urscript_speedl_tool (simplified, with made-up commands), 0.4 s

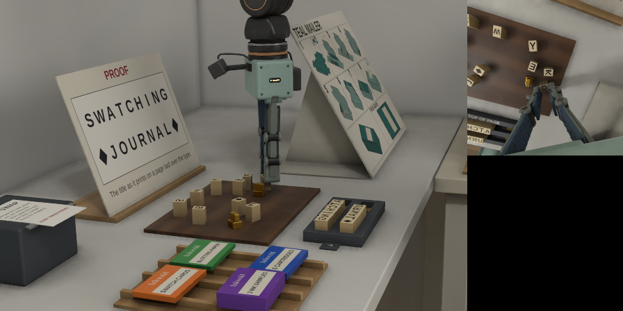R 51 333 1242, 0 100 -1, -18 1 98, 17. Camera 377, -1 24 97, 100 3 0

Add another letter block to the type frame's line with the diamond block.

speedl(in_tool([-0.009, -0.016, -0.071, 0.00, 0.00, -0.09]), a=5)
rq_move(234)
